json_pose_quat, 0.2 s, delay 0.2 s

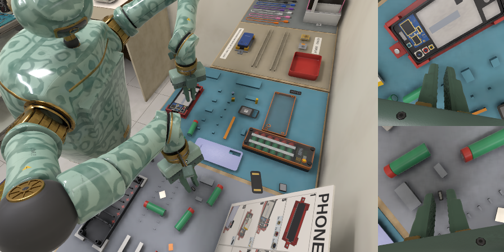R 473 -233 23, 25 -22 -94, -67 -74 0, 17. L 424 75 72, 1 0 -100, 87 49 1, 10. Base. Camera 560 -485 610, -17 61 -77, 98 16 -9
{"right": {"position": [0.473, -0.233, 0.023], "rotation": [0.060, 0.919, -0.355, 0.159], "gripper": 0.017}, "left": {"position": [0.424, 0.075, 0.072], "rotation": [0.004, 0.505, 0.863, 0.001], "gripper": 0.010}, "base": [0.000, 0.000, 0.000]}

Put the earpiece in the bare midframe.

{"right": {"position": [0.475, -0.235, 0.013], "rotation": [0.058, 0.918, -0.359, 0.160]}}
